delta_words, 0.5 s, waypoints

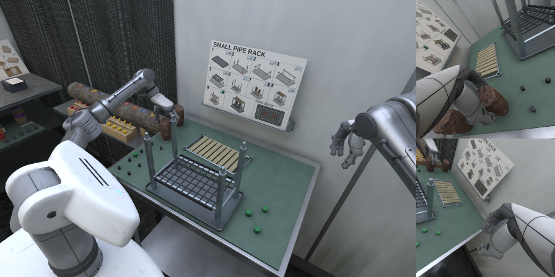R 379 409 480, 0 100 -1, 6 1 100, 35, tips 14 25 134, 26 77 136, 6 76 135, -11 43 71. L -181 643 973, 0 100 0, -96 0 27, 61, tips 12 -10 134, 26 -87 135, 7 -87 135, -11 -43 71. Base. Camera 745, 3 60 80, 100 -4 0

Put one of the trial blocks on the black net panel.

R right 0 open 1t500500500i500500500m500500500r500500500 L right 0 close 23t501494500i500505500m500508500r500500500
